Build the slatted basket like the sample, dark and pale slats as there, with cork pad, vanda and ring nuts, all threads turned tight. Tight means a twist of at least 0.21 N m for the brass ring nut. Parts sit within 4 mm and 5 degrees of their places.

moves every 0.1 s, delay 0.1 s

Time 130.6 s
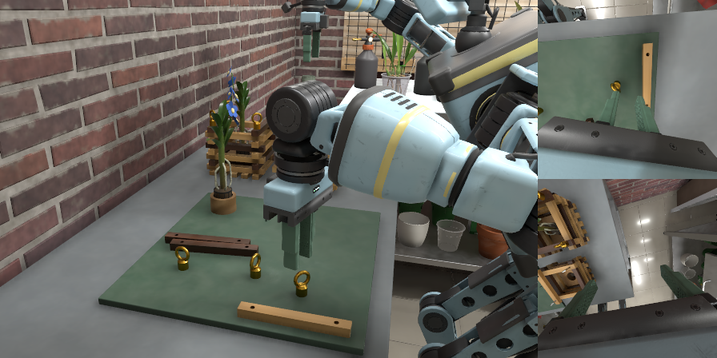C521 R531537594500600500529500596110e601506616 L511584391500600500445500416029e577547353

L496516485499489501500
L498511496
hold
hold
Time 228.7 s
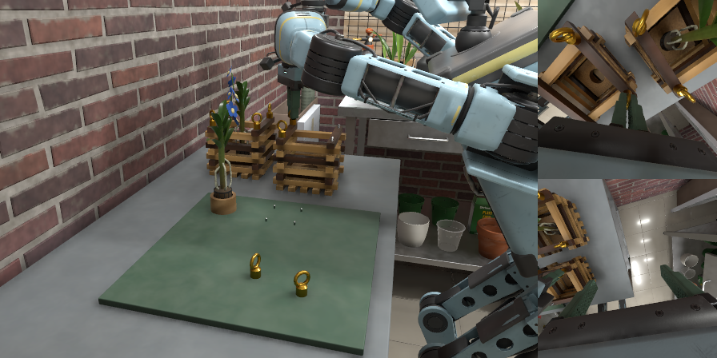C521 R531537594500600500529500596110e601506616 L516568541500600500475500597005e529524466

L500500500500534500500
L500500500500512500500
hold
hold
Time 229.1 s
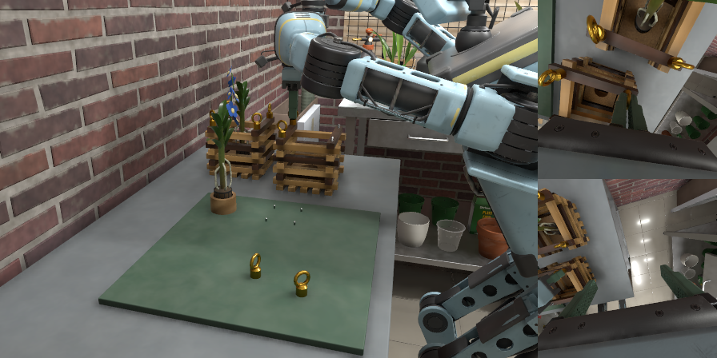C521 R531537594500600500529500596110e601506616 L516568541500600500517500598005e529526466

L500500500500500500534
hold
hold
hold
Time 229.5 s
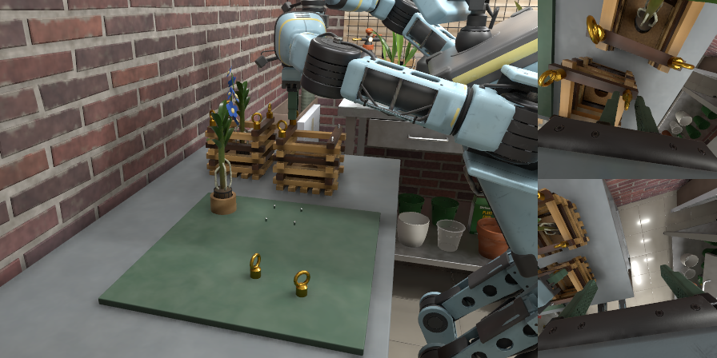C521 R531537594500600500529500596110e601506616 L516568541500600500517500598035e529526466

L500500500500496500500
L500500500500475500500e501495500
L500500500500453500500
L500500500500443500500
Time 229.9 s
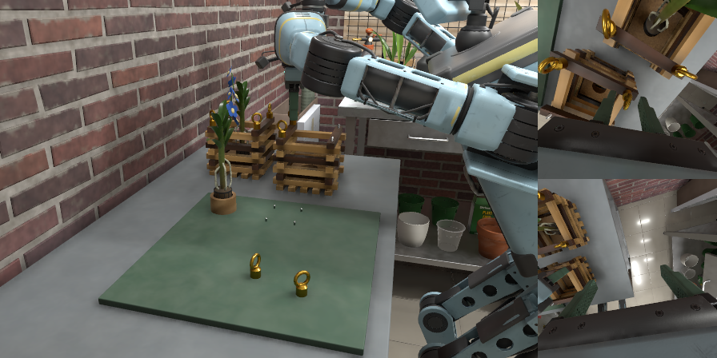C521 R531537594500600500529500596110e601506616 L516568541500600500491500600039e529525466

L500500500500441500500
L500500500500441500500
L500500500500441500500e503491499
L500500500500441500500
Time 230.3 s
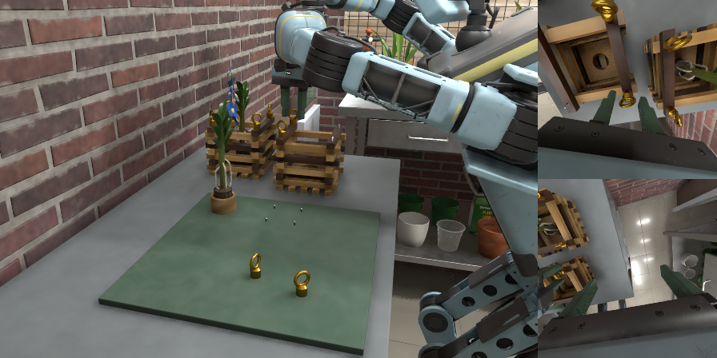C521 R531537594500600500529500596110e602506616 L516568541500600500417500556039e529523466

L500500500500441500500
L500499500500441500500
L500500500500440500500
L500500500500440500500
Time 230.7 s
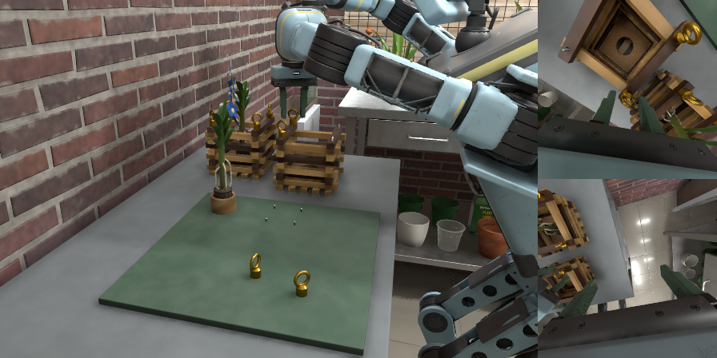C521 R531537594500600500529500596110e601506616 L516568541500600500404500470039e531520466

L500500500500441500487
L500500500500441501500
L500500500500444500464
L500500500500465500500
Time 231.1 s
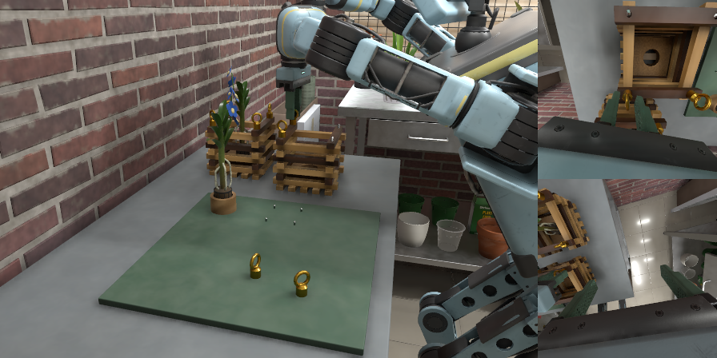C521 R531537594500600500529500596110e601506616 L516568541500600500453500412026e532517465

L500500500500488500500
hold
L500500500500504500500
L500501500500525500500
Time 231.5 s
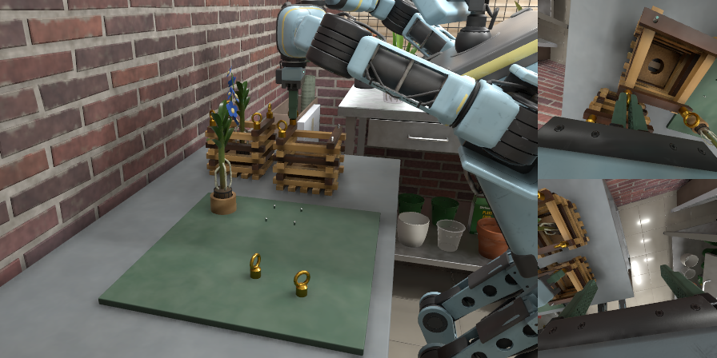C521 R531537594500600500529500596110e601506616 L516568541500600500482500402006e532516465

L500501500500547500500e498504500
L500502500500557500500
L500502500500560500500
L500502500500560500500
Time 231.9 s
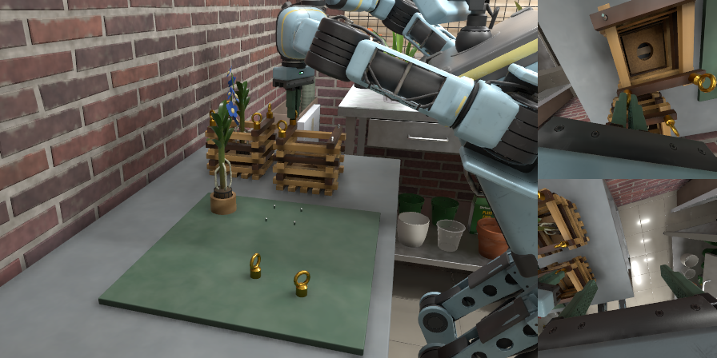C521 R531537594500600500529500596110e601506616 L516568541500600500431500428005e531518465

L500502500500560500500
L500502500500559500500
L500502500500559500500
L500502500500559500500
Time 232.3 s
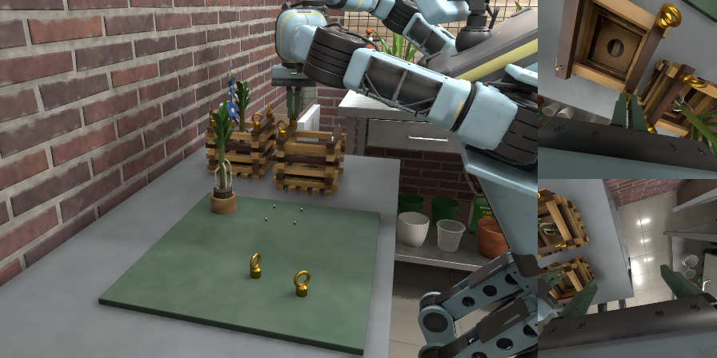C521 R531537594500600500529500596110e601506616 L516568541500600500402500520005e530521465

L500502500500560500500
L500502500500559500500e499503500
L500502500500559500500
L500501500500559500500
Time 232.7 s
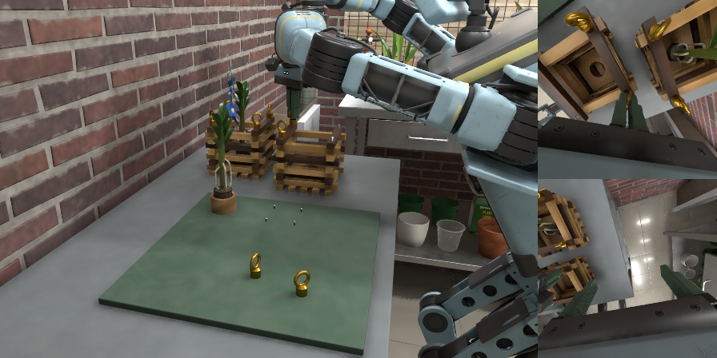C521 R531537594500600500529500596110e601506616 L516568541500600500454500589005e529523465

L500501500499555500534
L500501500499536500500
L500500500500513500500
hold
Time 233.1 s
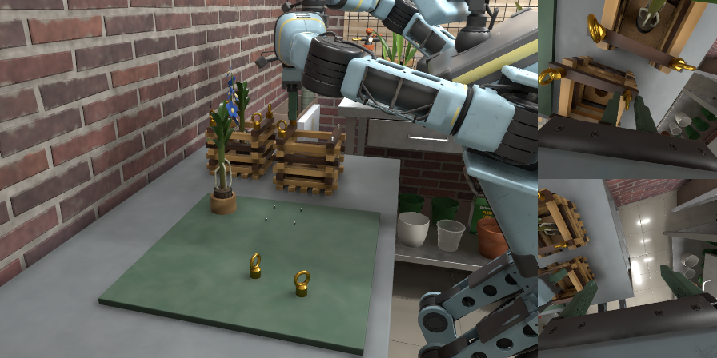C521 R531537594500600500529500596110e601506616 L516569541500600500517500599032e529525466

L500500500500497500500
L500500500500477500500
L500500500500454500500
L500500500500443500500
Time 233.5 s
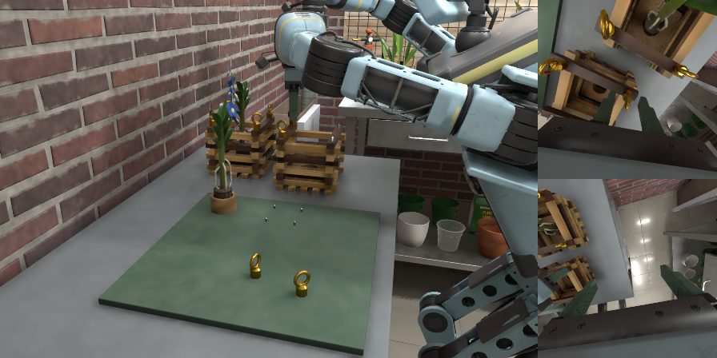C521 R531537594500600500529500596110e601506616 L516568541500600500493500600039e529525466

L500500500500441500500
L500500500500440500500e502492499
L500500500500440501500
L500499500500441501500
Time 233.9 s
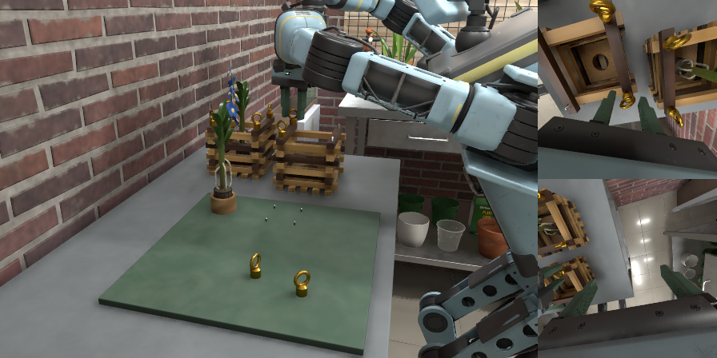C521 R531537594500600500529500596110e601506616 L516568541500600500418500558039e530523466

L500500500500441500500
L500500500501441500500
L500500500501440500500
L500500500500440500500
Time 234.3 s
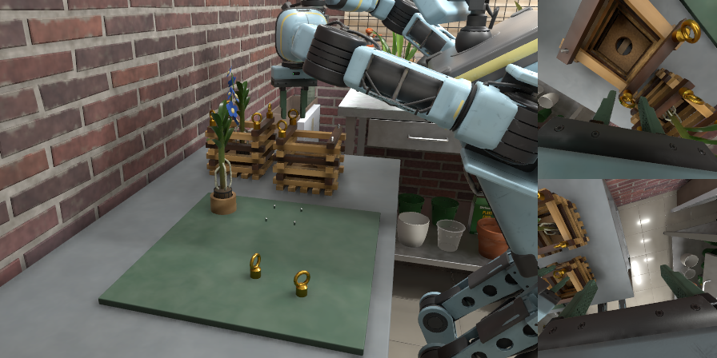C521 R531537594500600500529500596110e601506616 L516568541500600500404500473039e530520465

L500500500500440500487e504490501
L500500501500441500500
L500500500500444500470
L500500500500463500500
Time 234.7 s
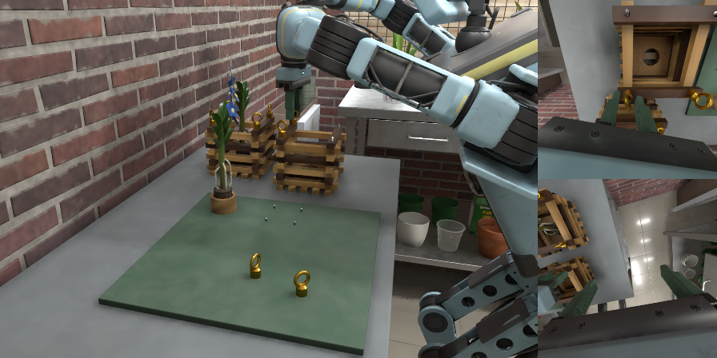C521 R531537594500600500529500596110e601506616 L516569541500600500461500408020e532517465

L500500499500486500500
hold
hold
hold
L500501500500525500500
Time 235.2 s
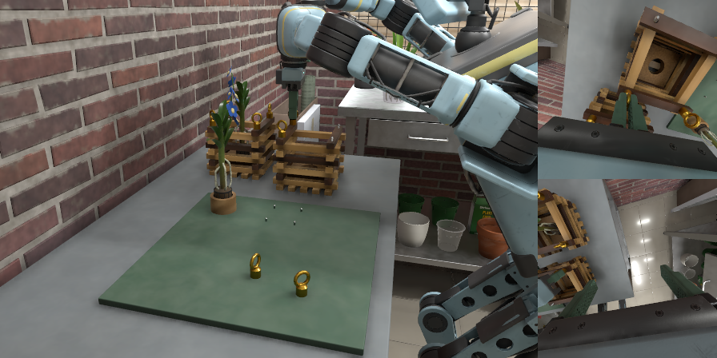C521 R531537594500600500529500596110e601506616 L516568541500600500483500401006e532516465

L500501500500550500500
L500501500500559500500
L500501499500559500500
L500501499500560500500
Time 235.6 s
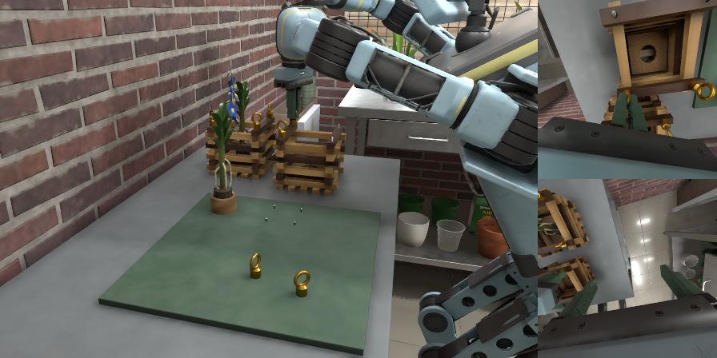C521 R531537594500600500529500596110e601506616 L516569541500600500431500427005e531518465

L500501500500560500500e498506499
L500501500500559500500
L500501500500560500500
L500501500500559500500
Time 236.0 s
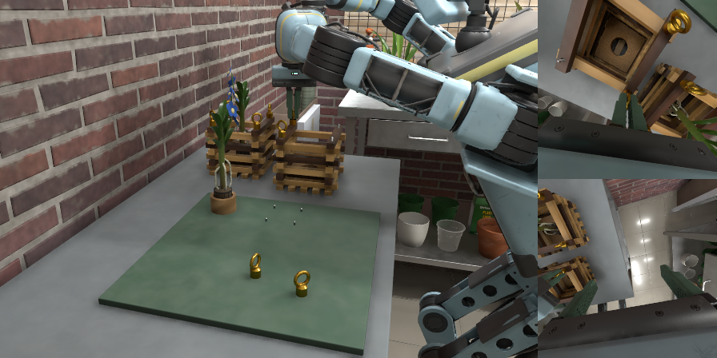C521 R531537594500600500529500596110e601506616 L516569541500600500400500509005e530521465

L500501500500559500500
L500502499500559500500
L500501499500559500500
L500501500499558500500e501501501
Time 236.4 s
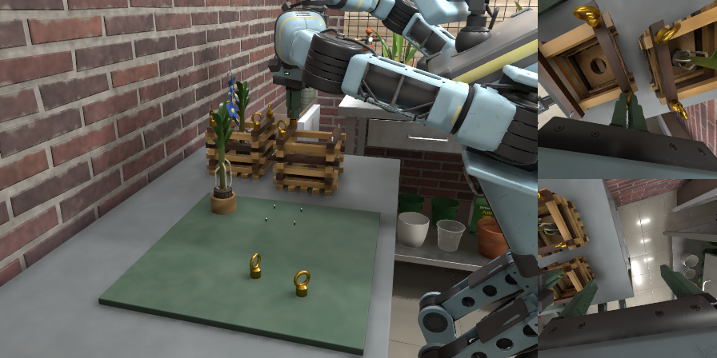C521 R531537594500600500529500596110e601506616 L516569541500600500436500577005e529524465

L500501500499555500534
L500500500500536500500
hold
L500500500500502500500
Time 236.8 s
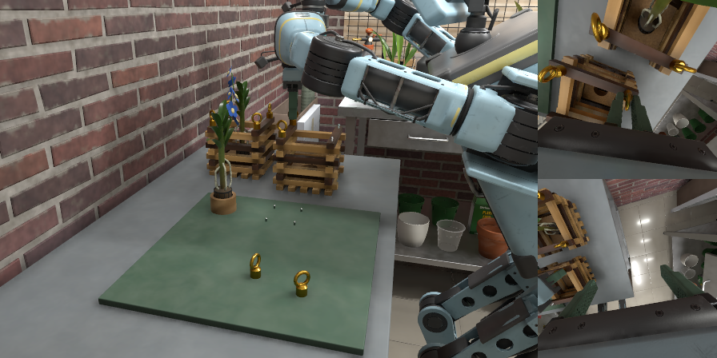C521 R531537594500600500529500596110e601506615 L516569541500600500516500599022e529525466

hold
hold
L500500500500497500500
L500500500500477500500
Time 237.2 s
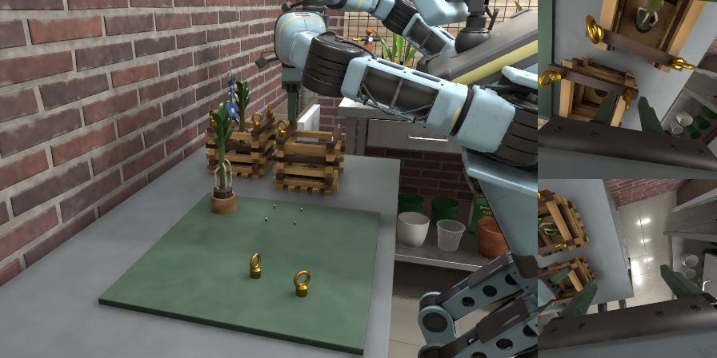C521 R531537594500600500529500596110e601506615 L516569541500600500518500598039e529525466

L500500500500454500500
L500500500500443500500
L500500500500441500500
L500500500500441501500
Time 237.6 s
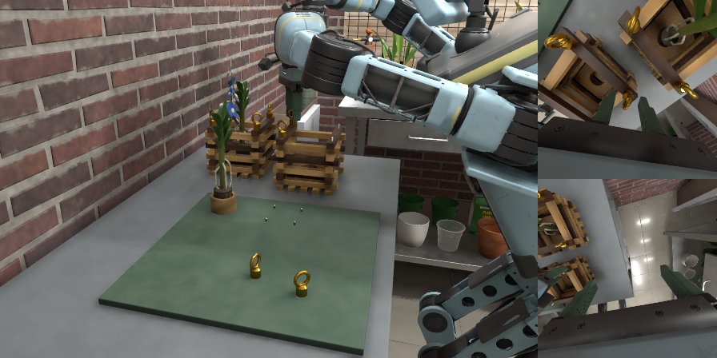C521 R531537594500600500529500596110e601506615 L516569541500600500462500592039e529524466

L500500500500441501500
L500500500500440500500
L500500500500441500500e502493500
L500500500500441500500
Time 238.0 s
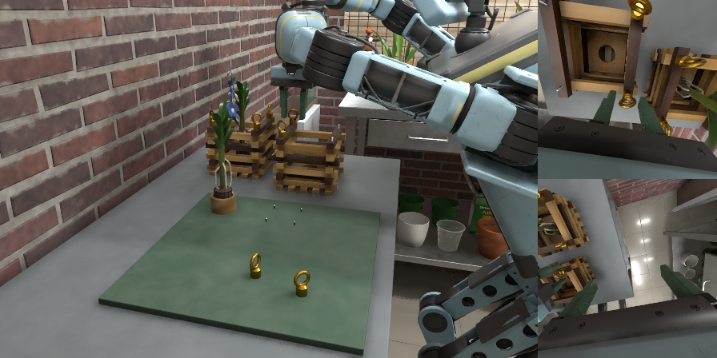C521 R531537594500600500529500596110e601506615 L516569541500600500404500528039e530522466

L500500500501441500500
L500500500500440500500
L500499500500441500487e504490500
L500500501500440500500
